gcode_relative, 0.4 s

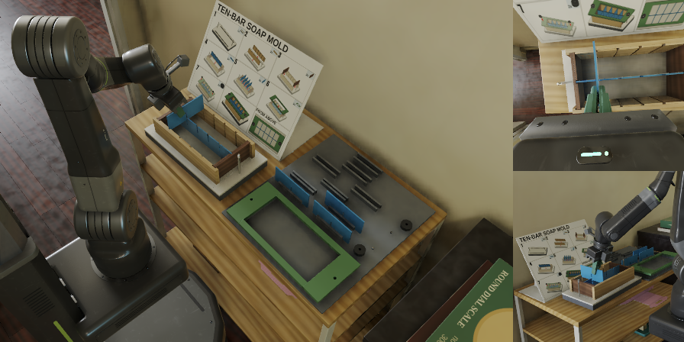R 391 188 844, 33 2 -94, 5 -100 -1, 2. Base. Camera -101 -710 1824, 41 47 -78, 75 -66 0

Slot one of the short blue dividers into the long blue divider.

G91 G1 X0.2 Y-0.5 Z-15.7 A-0.4 B-0.4 C0.0 S0.3
